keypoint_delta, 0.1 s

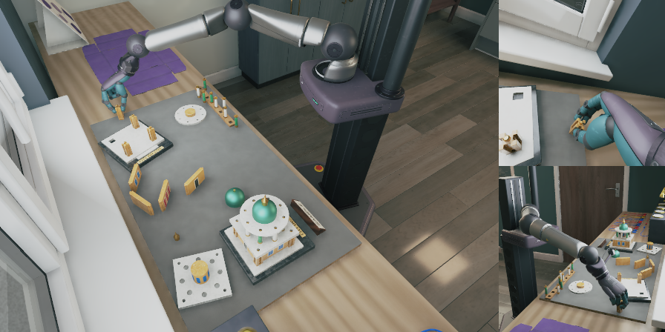R -479 740 991, 3 97 -24, -99 0 -12, 13, tips 14 32 124, 25 58 126, 6 61 125, -10 40 61, -21 40 55. Base. Camera 798, 0 73 69, 100 1 0

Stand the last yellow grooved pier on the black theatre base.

R500491500487499499512499502t502514496i498492497m500495498r500501498l500500498 B500500500
